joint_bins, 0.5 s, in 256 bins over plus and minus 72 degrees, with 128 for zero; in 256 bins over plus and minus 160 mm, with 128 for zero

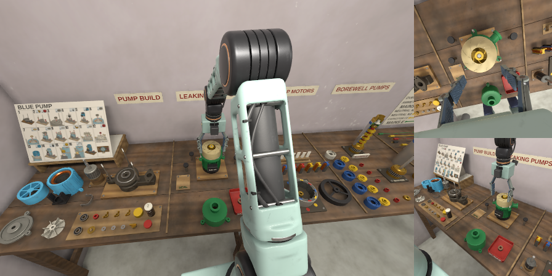R joints 0 34 -2 96 2 50 3, 550 -13 211, 0 0 -100, -10 -100 0, 97. Torso joints 436. Base. Camera 3 119 779, 73 -14 -66, -19 -98 0

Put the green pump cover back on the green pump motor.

124 111 128 172 127 102 132 104 128 128 128 128
